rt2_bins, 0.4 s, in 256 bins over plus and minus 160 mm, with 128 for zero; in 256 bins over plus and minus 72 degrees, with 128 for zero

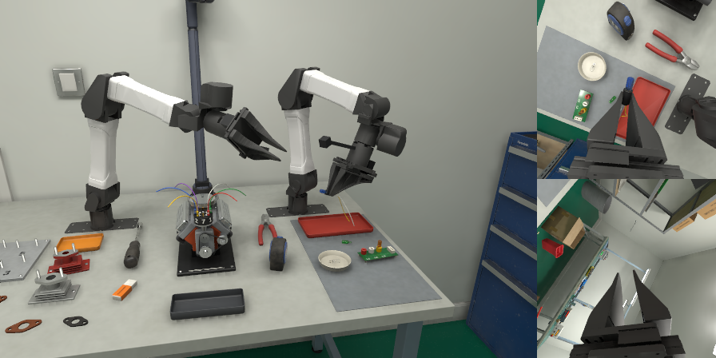R 355 174 287, 80 59 -10, -35 60 72, 22. L 268 333 150, 14 -38 -91, -97 -23 -5, 13. Camera 1141 9 532, -92 17 -35, 18 98 0

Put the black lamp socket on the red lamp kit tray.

0 127 127 128 128 128 128 181 83 147 87 152 136 115 245
